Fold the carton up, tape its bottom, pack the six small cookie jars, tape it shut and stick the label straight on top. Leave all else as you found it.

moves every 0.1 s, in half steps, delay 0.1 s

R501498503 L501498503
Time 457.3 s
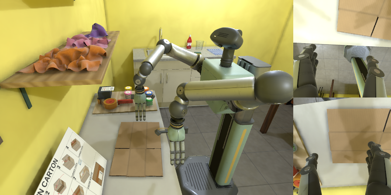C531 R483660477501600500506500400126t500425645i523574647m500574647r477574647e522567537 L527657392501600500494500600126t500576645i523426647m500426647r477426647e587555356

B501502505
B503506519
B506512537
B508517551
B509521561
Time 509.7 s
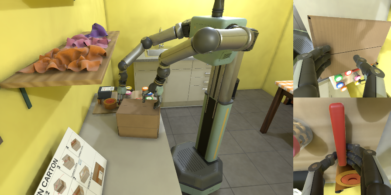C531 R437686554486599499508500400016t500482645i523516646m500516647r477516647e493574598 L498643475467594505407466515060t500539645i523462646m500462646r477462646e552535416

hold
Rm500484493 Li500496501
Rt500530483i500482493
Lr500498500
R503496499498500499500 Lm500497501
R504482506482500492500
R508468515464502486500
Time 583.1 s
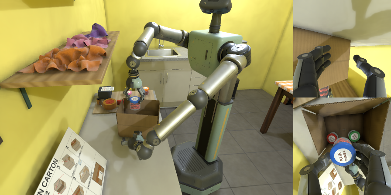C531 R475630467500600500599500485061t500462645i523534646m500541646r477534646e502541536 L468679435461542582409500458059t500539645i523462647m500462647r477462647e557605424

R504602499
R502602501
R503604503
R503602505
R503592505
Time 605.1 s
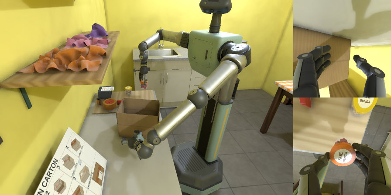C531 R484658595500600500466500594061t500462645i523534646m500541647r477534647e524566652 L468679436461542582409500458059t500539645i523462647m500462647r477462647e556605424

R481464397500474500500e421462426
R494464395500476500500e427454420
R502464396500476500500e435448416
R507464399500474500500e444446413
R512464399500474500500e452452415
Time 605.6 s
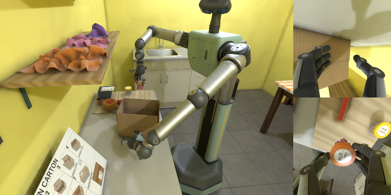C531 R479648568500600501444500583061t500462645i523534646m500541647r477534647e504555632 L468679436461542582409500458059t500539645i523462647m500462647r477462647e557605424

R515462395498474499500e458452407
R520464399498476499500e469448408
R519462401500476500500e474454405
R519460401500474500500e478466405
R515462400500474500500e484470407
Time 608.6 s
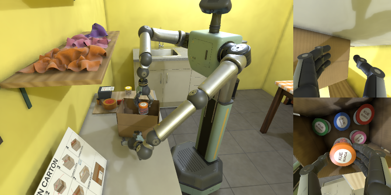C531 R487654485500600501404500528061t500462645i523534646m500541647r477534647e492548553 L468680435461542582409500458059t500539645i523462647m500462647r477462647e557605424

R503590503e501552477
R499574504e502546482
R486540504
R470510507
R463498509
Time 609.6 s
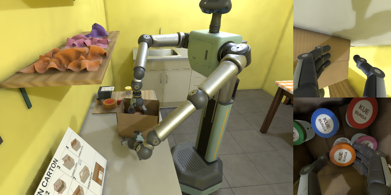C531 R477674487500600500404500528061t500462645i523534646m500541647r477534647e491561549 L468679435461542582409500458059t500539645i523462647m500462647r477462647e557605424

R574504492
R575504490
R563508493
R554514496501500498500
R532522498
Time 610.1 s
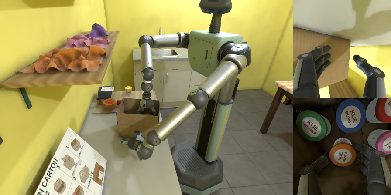C531 R494676485499600500404499528061t500462645i523534646m500541647r477534646e492562547 L468679435461542582409500458059t500539645i523462647m500462647r477462647e557605424

R510524501t500512498i500497500m500489499r500495499
R501516503t500504500i500499500m500496500r500498500
Rt500499500i500501500m500501500r500501500
R501498503
Rt500499500i500501500m500501500r500501500
Ri500501500m500501500r500501500
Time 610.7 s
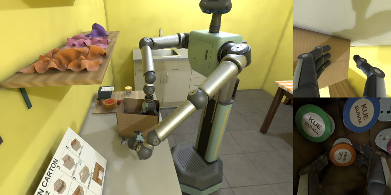C531 R497680484500600500404500528065t500460645i523535646m500543647r477536646e493566545 L468679435461542582409500458059t500539645i523462647m500462647r477462647e556605424

Rt500497500i500504500m500503500r500503500
Rt500494500i500508500m500505500r500508500
Rt500493500m500504500
Rm500502500r500505500
Rt500496499m500499499
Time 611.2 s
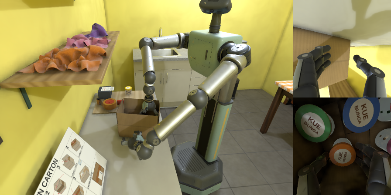C531 R496680484500600500404500528073t500456645i523541646m500547647r477542646e493566545 L468679435461542582409500458059t500539645i523462647m500462647r477462647e556605424

Rt500497499m500498499
Rm500497500
hold
Rt500499500
R501490503
R503452503t500500501
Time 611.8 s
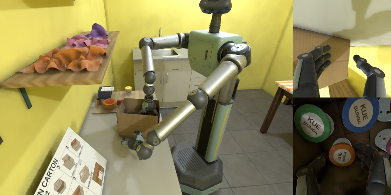C531 R496680484500600501404500528073t500453645i523543646m500544647r477543646e492566545 L468679435461542582409500458059t500539645i523462647m500462647r477462647e557605424

R503410503
R501390503t500501500
R501388503t500502500
R501392503
R498394506501502498500t500499500i500503500m500502500r500503500
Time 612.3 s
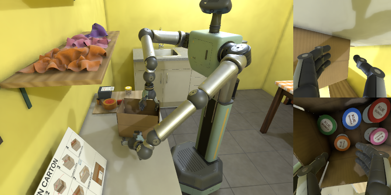C531 R496658484499600500404500528072t500453645i523543646m500544647r477543646e492552550 L468679435461541582409500458059t500539645i523462647m500462647r477462647e557605424

R486410531501510498500t500497500i500504500m500503500r500504500
R473432558500518500500
R463464583500522500500t500498500
R455490595500522500500
R451502600501524498500
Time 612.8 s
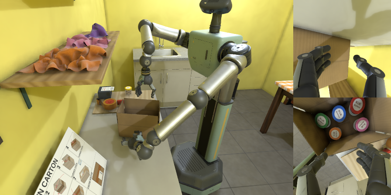C531 R490637498500600500409500541077t500452645i523547646m500546647r477547646e491539565 L468679435461542582409500458059t500539645i523462647m500462647r477462647e556605424

R451502600501524498500
R456504597500524500500e500504584
R460508598502524501500e503508581
R465514602502524501500e507514584
R468520601500524500500e510518581
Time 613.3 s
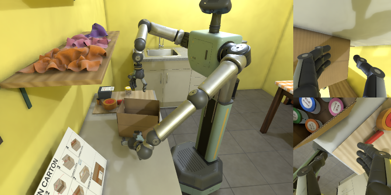C531 R477639525500600500421500561077t500452645i523547646m500546647r477547646e490541591 L468679435461542582409500458059t500539645i523462647m500462647r477462647e557605424

R470524602500524500500e514520580
R471526602500524500500e518522575
R471526602500524500500
R471524602501526503500
R471524602501526503500
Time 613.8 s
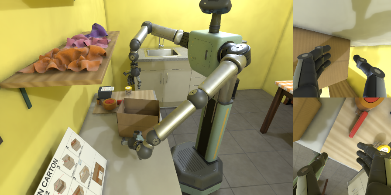C531 R468646553500600500437501577077t500452645i523547646m500546647r477547646e495547614 L468679436461542582409500458059t500539645i523462647m500462647r477462647e557605424

R471524602502524501500
R471526602500524500500
R472526600500524500500
R472524600502524501500e527514540
R472524600502524501500
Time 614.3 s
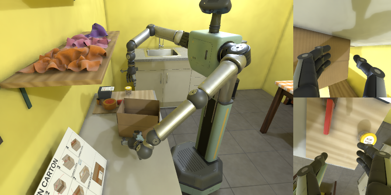C531 R460653578500600499455501589077t500452645i523547646m500546647r477547646e503554632 L468679436461542582409500458059t500539645i523462647m500462647r477462647e557605424

R469524597501524503500
R466532592501524503500
R461542561502522501500e491528495
R461548530502518501500e474526475
R477530505e478512476
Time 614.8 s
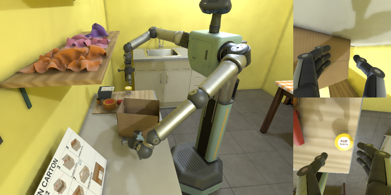C531 R451662603500600500476500597077t500452645i523547646m500546647r477547646e508560638 L468679436461542582409500458059t500539645i523462647m500462647r477462647e557605424

R492508498499502502500
hold
L508494502
hold
hold
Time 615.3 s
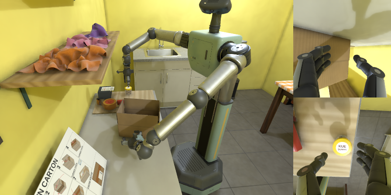C531 R447666603500600500480500598077t500452645i523547646m500546647r477547646e506561636 L468679436461542582409500458059t500539645i523462647m500462647r477462647e557605424

R503498497
hold
R503496497
hold
hold
hold
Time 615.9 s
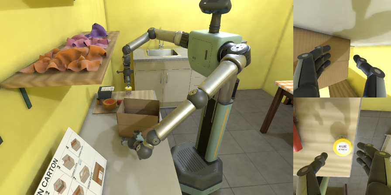C531 R447666603500600500479500598077t500452645i523547646m500546647r477547646e506561636 L468679436461542582409500458059t500539645i523462647m500462647r477462647e557605424

R503528499
R504556499
R504556499
R503542499
R503522499
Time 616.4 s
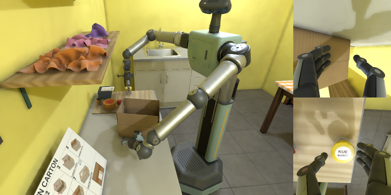C531 R447677603500600500479500598077t500452645i523547646m500546647r477547646e504565634 L468679436461542582409500458059t500539645i523462647m500462647r477462647e557605424

hold
hold
Rt500502500i500498500m500498500r500497500
Rt500506500i500494500m500495500r500494500
Rt500509500i500491500m500491500r500491500
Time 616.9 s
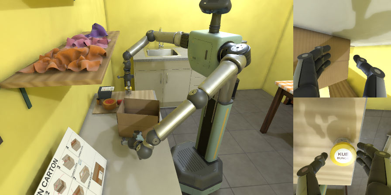C531 R447679603500600500480500598076t500452645i523546646m500546647r477546646e503566633 L468679436461542582409500458059t500539645i523462647m500462647r477462647e557605424

Rt500511500i500489500m500489500r500489500
Rt500510500i500495500m500495500r500495500
Rt500499500i500495501m500501500r500495501
Rt500502499i500499500m500498499r500499500
Rt500507499i500497500m500493500r500497500
Rt500514498i500494499m500490499r500495499
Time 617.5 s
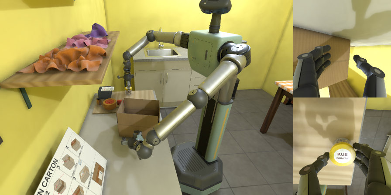C531 R447679603500600500480500598063t500460645i523535647m500540647r477535646e503566633 L468679436461542582409500458059t500539645i523462647m500462647r477462647e557605424

Rt500515497i500494499m500489499r500494499
Rt500516497i500493499m500487499r500492499
Rt500516497i500493499m500486498
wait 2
R503452499500496500500
R504408499500490500500
R515390499500484500500
R527398494500478500500
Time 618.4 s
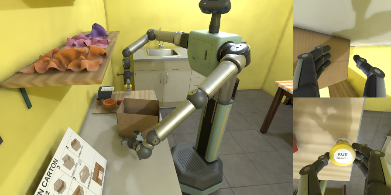C531 R447672603500600500477500597061t500461645i523533646m500540647r477533646e505563636 L468679436461542582409500458059t500539645i523462647m500462647r477462647e556605424

R531418462500476500500e506468502
R530444426501476498500
R523460402503476499500
R518468397503478499500
R515468395500478500500
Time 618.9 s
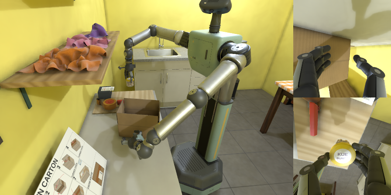C531 R454650590500600500456500590061t500461645i523533646m500540647r477533646e506555636 L468679436461542582409500458059t500539645i523462647m500462647r477462647e556605425

R516466398498476499500
R517468401498476499500e464472434
R516468398500476500500
R515468400500478500500
R514466397498478499500e472466417
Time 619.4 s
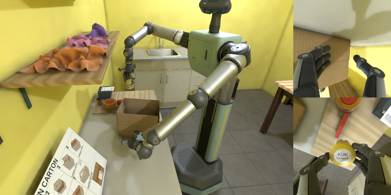C531 R458642562500600500437499578061t500461645i523533646m500540647r477533646e497548619 L468679436461542582409500458059t500539645i523462647m500462647r477462647e557605424

R515468402500478500500e478458413
R513466399500476500500e481464410
R515468400500476500500e484476411
R515468400500476500500e489480410
R519472401500478500500e493482410
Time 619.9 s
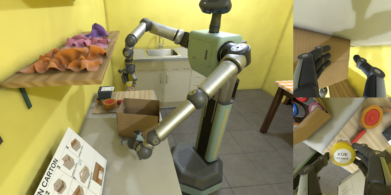C531 R461634533500600500421500562061t500461645i523533646m500540647r477533646e491539597 L468679436461542582409500458059t500539645i523462647m500462647r477462647e556605425

R524476400497478501500e503472404
R533486403497476501500e509472406
R541492406500476500500e508490410
R545498407500478500500e507502412
R546500408500478500500
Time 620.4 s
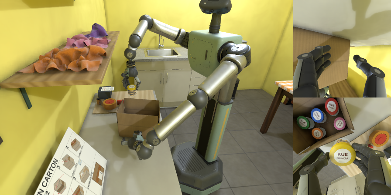C531 R468629506500600500410500543061t500461645i523533646m500540647r477533646e492533573 L468679435461542582409500458059t500539645i523462647m500462647r477462647e557605424

R541498419497480501500
R535500438497484501500
R521500469
R506498494500498500500
hold
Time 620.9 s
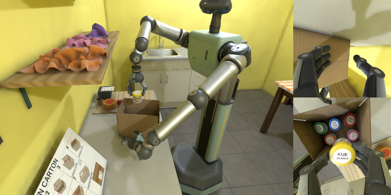C531 R478630487500600500404500528061t500461645i523533646m500540647r477533646e496533556 L468679435461541582409500458059t500539645i523462647m500462647r477462647e557605424

hold
hold
hold
R503498503
R503498505
hold
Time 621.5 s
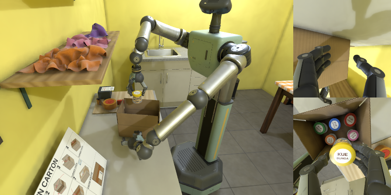C531 R478630487500600500404500528061t500461645i523533646m500540647r477533646e496533556 L468679435461542582409500458059t500539645i523462647m500462647r477462647e556605424

hold
hold
R509542505
R513586506
R509608505
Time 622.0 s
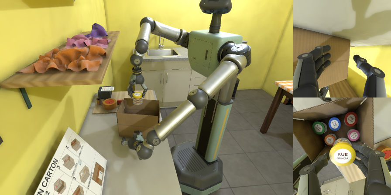C531 R478633487500600500404500528061t500461645i523533646m500540647r477533646e495535556 L468679435461542582409500458059t500539645i523462647m500462647r477462647e556605424

R503604503
R503602503
R503600503
R503592503
R503578503
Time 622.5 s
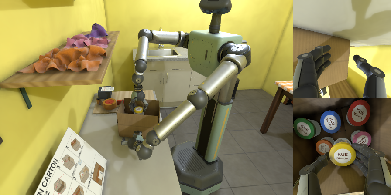C531 R479662488500600501404500528061t500461645i523533646m500540647r477533646e491553551 L468679435461542582409500458059t500539645i523462647m500462647r477462647e556605424

R515544500
R528512498
R535498496
R534496498
R534496498
